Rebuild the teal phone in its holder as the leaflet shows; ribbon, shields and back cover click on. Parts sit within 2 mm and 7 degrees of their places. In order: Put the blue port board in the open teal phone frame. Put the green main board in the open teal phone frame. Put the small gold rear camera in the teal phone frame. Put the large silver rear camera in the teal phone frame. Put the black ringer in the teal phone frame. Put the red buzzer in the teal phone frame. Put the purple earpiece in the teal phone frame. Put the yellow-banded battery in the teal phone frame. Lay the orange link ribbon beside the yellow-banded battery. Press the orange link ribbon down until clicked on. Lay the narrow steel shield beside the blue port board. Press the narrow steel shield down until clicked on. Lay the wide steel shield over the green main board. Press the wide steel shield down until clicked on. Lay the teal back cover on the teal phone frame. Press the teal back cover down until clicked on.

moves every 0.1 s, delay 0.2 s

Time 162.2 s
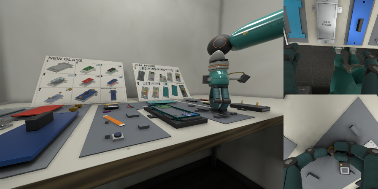C504 R569522338500600500460500408011t500485629i512514631m488514631e622450286 L424469271501600499593500536126t500575645i512426647m488426647e374437222

Rt500502499i500498499m500497499
R500497500t500505497i500496498m500495498
R500492500t500506496i500495497m500494497
R500488500t500506497
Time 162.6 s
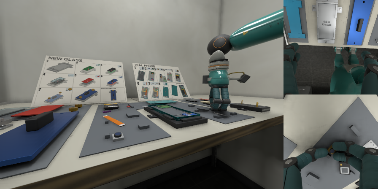C504 R569521338500600500460500408007t500486629i512511630m488511630e622450286 L424469271501600499593500536126t500575645i512426647m488426647e374437222

R500485500i500495498
R500487500
R500493500m500495498
Rt500505497i500496498
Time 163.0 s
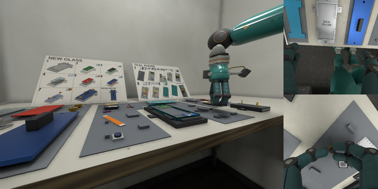C504 R569516338500600500460500408007t500487629i512511630m488511630e622450286 L424469271501600499593500536126t500575645i512426647m488426647e374437222

Rt500504497m500496498
Rt500504498i500497499
R496498500t500503499m500497499
R491493500i500498499m500498499
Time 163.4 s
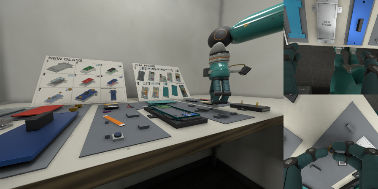C504 R569515338500600500460500408007t500486629i512511630m488511631e622450285 L424469271501600499593500536126t500575645i512426647m488426647e374437222

R482491499t500502499
R472493499
R461496499i500499499m500499499
R451498498t500501499
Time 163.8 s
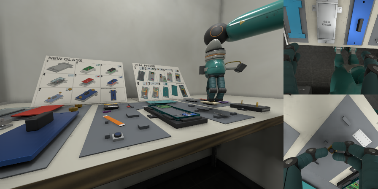C504 R564512337500600500460500408007t500486630i512511631m488510631e621450288 L424469271501600499593500536126t500575645i512426647m488426647e374437222

R445499497e470503537
R442500498e463503539
R442500498t500502498e459503537
R443501497t500503498i500498499m500498499e457504534
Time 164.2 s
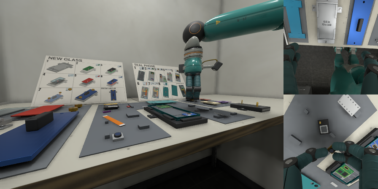C504 R542511336500600500460500408007t500486630i512511630m488510630e611452302 L424469271500600499593500536126t500575645i512426647m488426647e374437222

R450501498e460502527
R459501498t500504498i500497499m500497499
R469503498
R478504500
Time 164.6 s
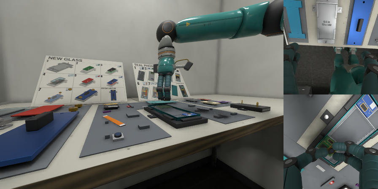C504 R519512335500600500460500408007t500486629i512511630m488511630e593453316 L424469271500600499593500536126t500575645i512426647m488426647e374437222

R487505500t500503498
R495503500500501500500
Rt500502499i500498499m500498499
hold
